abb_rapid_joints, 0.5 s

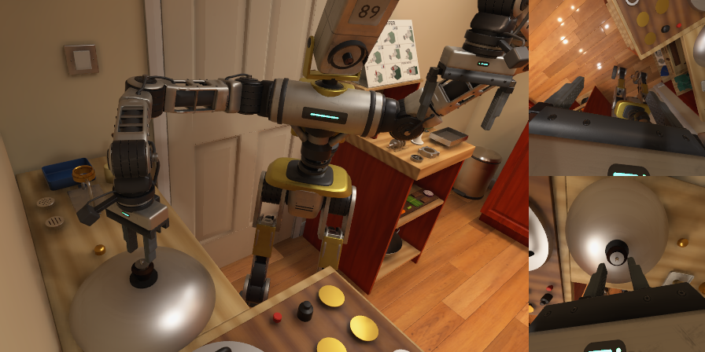R joints 101 47 -101 72 -82 90 -136, 536 -324 140, 0 0 -100, -34 -94 0, 37. L joints -15 141 53 92 143 -107 42, 335 226 431, 0 0 -100, 0 -100 0, 110. Torso joints 416. Base. Camera 1012 -55 656, -84 -8 -53, -16 98 10
T_ROB_R: MoveAbsJ [100.8,46.6,-100.6,71.6,-82.1,89.8,-135.7], vmax, fine, tool0;
T_ROB_R: g_MoveTo 37.5;
T_ROB_L: MoveAbsJ [-15.4,140.8,52.7,92.1,142.5,-107.2,42.1], vmax, fine, tool0;
T_ROB_L: g_MoveTo 110.0;
Set_torso [416.2];
Set_base [0.0,0.0,0.0];

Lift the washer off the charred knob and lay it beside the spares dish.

T_ROB_R: MoveAbsJ [97.5,46.6,-101.1,71.5,-83.3,86.4,-135.9], vmax, fine, tool0;
T_ROB_L: MoveAbsJ [-15.5,140.8,52.7,92.1,142.5,-107.2,42.1], vmax, fine, tool0;
Set_base [-0.2,-0.1,0.0];
